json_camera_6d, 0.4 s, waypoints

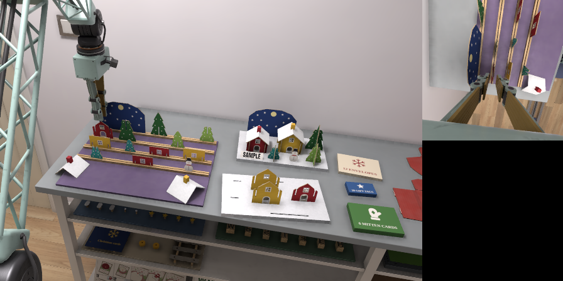R -416 -105 1382, -5 82 57, -16 56 -81, 22. Camera 857, 5 -82 -57
{"arm": {"position": [-0.416, -0.105, 1.382], "rotation": [0.987, 0.128, -0.100, -0.155, 0.559, -0.814], "gripper": 0.022}}

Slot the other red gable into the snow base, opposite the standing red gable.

{"arm": {"position": [-0.417, -0.069, 1.407], "rotation": [0.988, 0.129, -0.089, -0.147, 0.560, -0.816], "gripper": 0.022}}
